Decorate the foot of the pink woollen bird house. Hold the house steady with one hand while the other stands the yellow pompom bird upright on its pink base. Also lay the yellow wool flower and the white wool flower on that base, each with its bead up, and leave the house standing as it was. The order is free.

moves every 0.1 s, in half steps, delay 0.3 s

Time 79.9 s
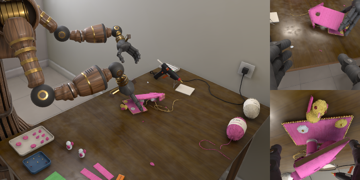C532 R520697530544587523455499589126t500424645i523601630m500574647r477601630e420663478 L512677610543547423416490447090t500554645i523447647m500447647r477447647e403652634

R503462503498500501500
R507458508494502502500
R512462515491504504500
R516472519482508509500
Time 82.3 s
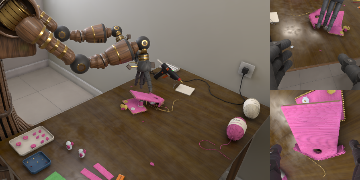C532 R534684545515591460474542587126t500424645i523601630m500574647r477601630e448653538 L512677610543547423416490447090t500554645i523447647m500447647r477447647e404652634

hold
Ri500496501r500496501
hold
hold
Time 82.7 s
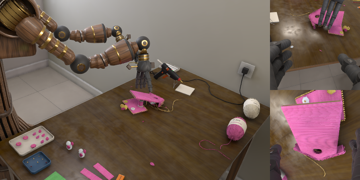C532 R534684544515591461474542587126t500424645i523578645m500574647r477578645e448653538 L512677610543547423416490447090t500554645i523447647m500447647r477447647e404652634

R500498500506540483500
R500498500513580467500
R500498500516594459500
R499500498516594459500
R497500499516594459500
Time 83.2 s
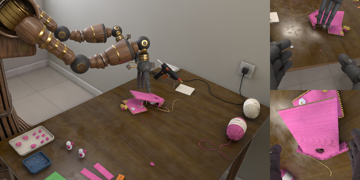C532 R534684544515591460496541591126t500424645i523574646m500574647r477574646e448653538 L512677610543547423416490447090t500554645i523447647m500447647r477447647e404652634

R498498501516596459500
R500498500516596459500
R500500500514594460500
R500500500513594458500
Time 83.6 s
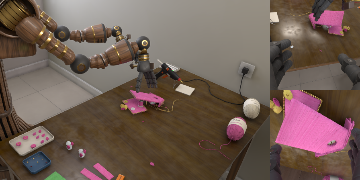C532 R534684544514591461566520572126t500424645i523574646m500574647r477574646e448653538 L512677610543547423416490447090t500554645i523447647m500447647r477447647e403652634

R498498501515594457500
R498498501516594459500
R500500500516596459500
R500500500516596459500
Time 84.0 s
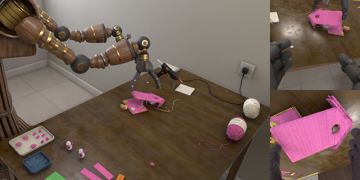C532 R534684544515591460599489510126t500424645i523574646m500574647r477574646e448653538 L512677610543547423416490447090t500554645i523447647m500447647r477447647e404652634

R500498500515588462500
R499498498507554476500
R499498498503520490500
hold
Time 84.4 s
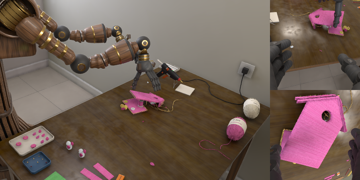C532 R534684544514591461573464443126t500424645i523574646m500574647r477574646e448653538 L512677610543547423416490447090t500554645i523447647m500447647r477447647e404652634

hold
R500500500507538484500
R498500501512572470500
R498498501508554477500
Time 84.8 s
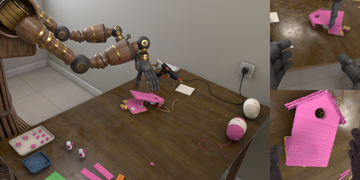C532 R534684544515591461560460431126t500424645i523574646m500574647r477574646e448653538 L512677610543547423416490447090t500554645i523447647m500447647r477447647e404652634

R500498500503520490500
hold
hold
R502506495505502513500t500503500i500497500m500497500r500497500
